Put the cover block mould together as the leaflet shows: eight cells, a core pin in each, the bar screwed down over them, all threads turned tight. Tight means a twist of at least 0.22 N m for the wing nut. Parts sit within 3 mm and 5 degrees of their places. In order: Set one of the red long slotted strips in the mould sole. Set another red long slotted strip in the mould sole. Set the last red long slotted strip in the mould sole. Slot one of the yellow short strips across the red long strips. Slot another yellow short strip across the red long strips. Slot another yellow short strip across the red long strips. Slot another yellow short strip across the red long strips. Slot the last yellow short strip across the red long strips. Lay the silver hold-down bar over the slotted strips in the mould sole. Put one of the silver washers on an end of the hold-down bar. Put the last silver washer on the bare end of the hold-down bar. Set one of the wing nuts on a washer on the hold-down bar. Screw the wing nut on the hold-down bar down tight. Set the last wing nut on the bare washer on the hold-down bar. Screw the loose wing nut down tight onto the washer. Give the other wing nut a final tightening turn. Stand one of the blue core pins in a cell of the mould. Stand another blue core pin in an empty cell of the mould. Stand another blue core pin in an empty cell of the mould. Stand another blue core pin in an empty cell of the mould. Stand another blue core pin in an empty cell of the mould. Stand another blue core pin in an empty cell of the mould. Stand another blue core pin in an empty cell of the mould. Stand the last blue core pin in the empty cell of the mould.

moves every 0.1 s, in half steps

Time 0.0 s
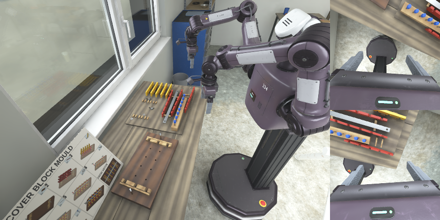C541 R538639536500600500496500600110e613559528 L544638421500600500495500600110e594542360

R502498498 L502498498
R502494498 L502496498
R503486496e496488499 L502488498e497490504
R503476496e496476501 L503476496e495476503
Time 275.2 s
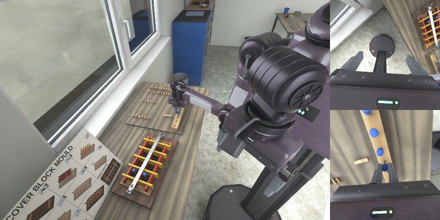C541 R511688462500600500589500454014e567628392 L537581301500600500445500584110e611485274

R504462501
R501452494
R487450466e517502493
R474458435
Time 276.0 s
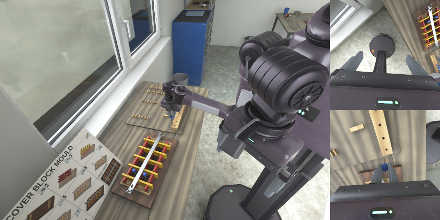C541 R500675436500600501589500454014e576629389 L537581301500600500445500584110e611485274

R459490402
R459490402
R459488400
R459488400
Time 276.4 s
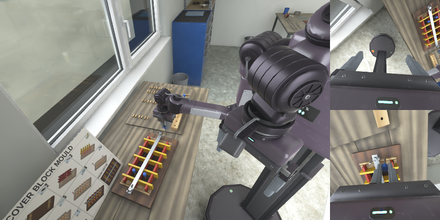C541 R490673414500600500589500454014e577629390 L537581301500600500445500584110e611485274

R459488402
R459490402
R459488402
R461490403
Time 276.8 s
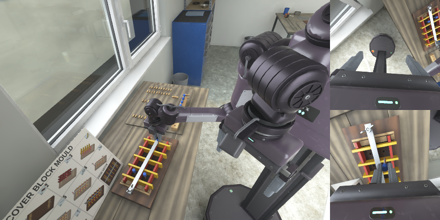C541 R481671392500600500589500454014e570629392 L537581301500600500445500584110e611485274

R459494402
R460502405
R468524420
R477546442
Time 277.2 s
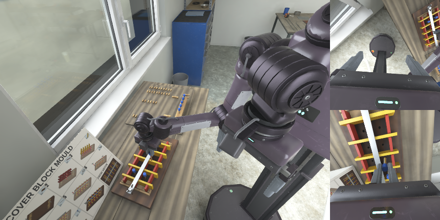C541 R473675373501600500589500454014e561628389 L537581301500600500445500584110e611485274

R489550466
R498540486
R503528496
R502518500
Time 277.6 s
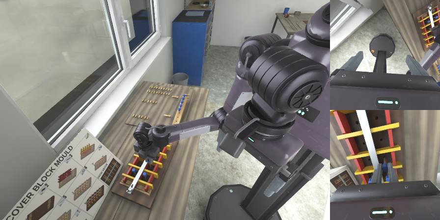C541 R471683370500600500589500454014e559628384 L537581301500600500445500584110e611485274

R502510500
R502506498
R502504498
hold
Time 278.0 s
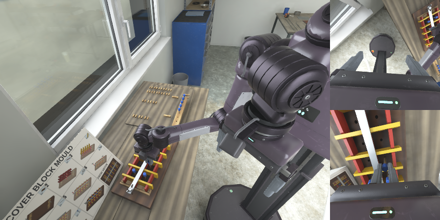C541 R471685370500600500589500454014e559628383 L537581301500600500445500584110e611485274

hold
hold
R502500500
R502504500
R502506498
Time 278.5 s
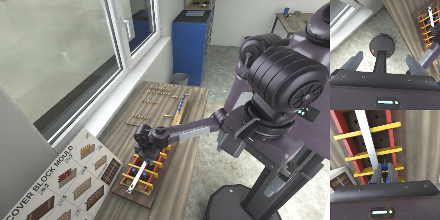C541 R471686370500600500589500454014e559628382 L537581301500600500445500584110e611485274

R502506498
R502504500
R502504500
hold
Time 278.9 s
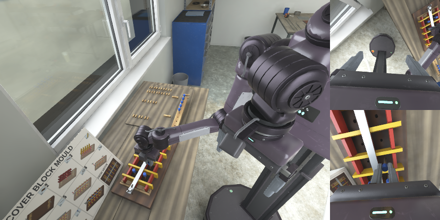C541 R471688370500600500589500454014e559627382 L537581301500600500445500584110e611485274

hold
hold
R504504501
R504510501
R502508498
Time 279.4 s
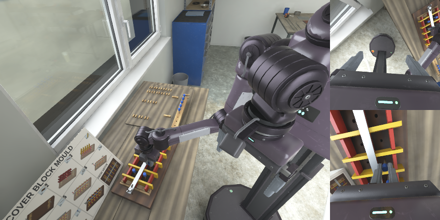C541 R471689370500600500589500454014e560628381 L537581301500600500445500584110e611485274

R502504498500500500510
R502502500500500500504
hold
hold
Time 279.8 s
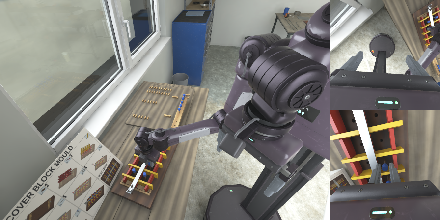C541 R471690370500600500589500454024e559627381 L537581301500600500445500584110e611485274

R504496499500500502505
hold
hold
R502498500
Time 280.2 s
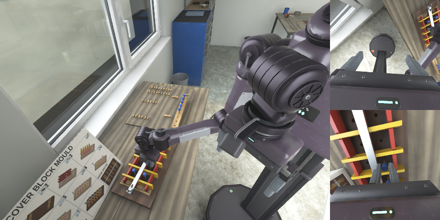C541 R471690370500600500589500454021e560628381 L537581301500600500445500584110e611485274

hold
hold
R502496498
R502486498
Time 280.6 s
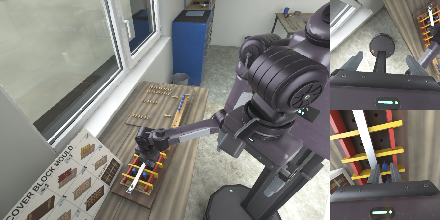C541 R471689370500600500589500454026e560628381 L537581301500600500445500584110e611485274

R503474505
R514464526500500500503
R524460550
R535472574
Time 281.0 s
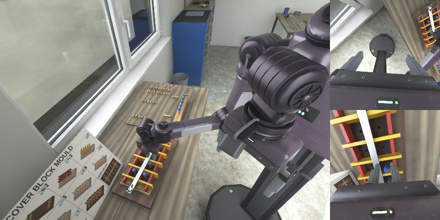C541 R474682378499600500589500454026e563628385 L537581301500600500445500584110e611485274

R542486592
R545496598
R545498598
R546498596
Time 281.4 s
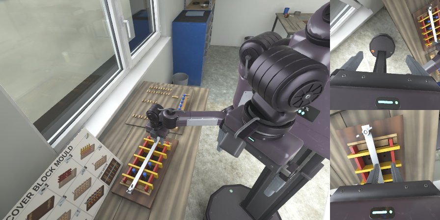C541 R484681400499600499589500454029e572629388 L537581301500600500445500584110e611485274

R545498598
R545498598
R545496598
R545496598
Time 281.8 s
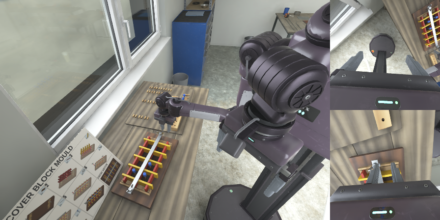C541 R493681422500600499589500454029e576629387 L537581301500600500445500584110e611485274

R545498600
R545498600
R543496598
R543496598
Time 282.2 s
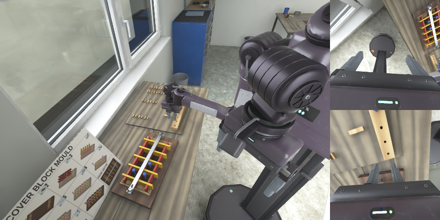C541 R503681444500600499589500454029e573629387 L537581301500600500445500584110e611485274

R545498598
R546498596
R542500592
R533506574
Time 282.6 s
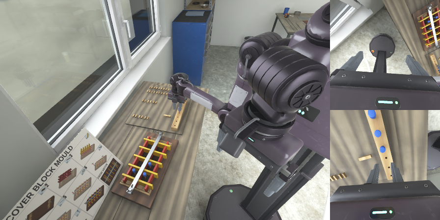C541 R512681465500600499589500454029e568628393 L537581301500600500445500584110e611485274

R526510553
R517512533
R509512518
R507510507
